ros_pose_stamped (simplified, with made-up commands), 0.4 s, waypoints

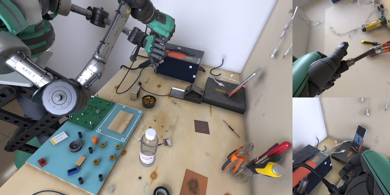R 582 -65 322, 11 63 -77, 98 -17 0, 22, tips 16 21 125, 15 72 125, 6 43 74, -10 40 66, -21 39 59. L 621 -100 244, 90 -40 -16, 35 89 -28, 0, tips 66 -95 79, 22 -49 77, 5 -45 71, -12 -43 66, -29 -46 61. Base. Camera 434 -728 558, 13 76 -64, 99 -10 7
right_pose: {position: {x: 0.5821, y: -0.0652, z: 0.3217}, orientation: {x: -0.720, y: -0.605, z: -0.261, w: 0.218}}
right_gripper: {position: 0.0222}
right_thumb: {thumb_x: 0.0164, thumb_y: 0.0207, thumb_z: 0.1247}
right_index: {index_x: 0.0150, index_y: 0.0724, index_z: 0.1254}
right_middle: {middle_x: 0.0062, middle_y: 0.0434, middle_z: 0.0739}
right_ring: {ring_x: -0.0101, ring_y: 0.0400, ring_z: 0.0657}
right_little: {little_x: -0.0211, little_y: 0.0395, little_z: 0.0592}
left_pose: {position: {x: 0.6214, y: -0.1002, z: 0.2439}, orientation: {x: 0.051, y: 0.761, z: -0.224, w: 0.606}}
left_gripper: {position: 0.0000}
left_thumb: {thumb_x: 0.0659, thumb_y: -0.0952, thumb_z: 0.0790}
left_index: {index_x: 0.0219, index_y: -0.0490, index_z: 0.0770}
left_middle: {middle_x: 0.0047, middle_y: -0.0451, middle_z: 0.0715}
left_ring: {ring_x: -0.0120, ring_y: -0.0427, ring_z: 0.0659}
left_little: {little_x: -0.0291, little_y: -0.0456, little_z: 0.0609}
base: {forward: 0.0000, left: 0.0000, turn_left: 0.000}

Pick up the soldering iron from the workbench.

right_pose: {position: {x: 0.5828, y: -0.0946, z: 0.3468}, orientation: {x: -0.720, y: -0.606, z: -0.259, w: 0.218}}
right_gripper: {position: 0.0245}
right_thumb: {thumb_x: 0.0087, thumb_y: 0.0197, thumb_z: 0.1240}
right_index: {index_x: 0.0149, index_y: 0.0720, index_z: 0.1253}
right_middle: {middle_x: 0.0066, middle_y: 0.0436, middle_z: 0.0732}
right_ring: {ring_x: -0.0101, ring_y: 0.0400, ring_z: 0.0659}
right_little: {little_x: -0.0214, little_y: 0.0395, little_z: 0.0585}
left_pose: {position: {x: 0.6216, y: -0.0986, z: 0.2459}, orientation: {x: 0.050, y: 0.763, z: -0.224, w: 0.604}}
left_thumb: {thumb_x: 0.0644, thumb_y: -0.0952, thumb_z: 0.0801}
left_index: {index_x: 0.0221, index_y: -0.0487, index_z: 0.0735}
left_middle: {middle_x: 0.0046, middle_y: -0.0447, middle_z: 0.0660}
left_ring: {ring_x: -0.0120, ring_y: -0.0427, ring_z: 0.0619}
left_little: {little_x: -0.0291, little_y: -0.0456, little_z: 0.0593}
base: {forward: -0.0003, left: 0.0001, turn_left: 0.000}
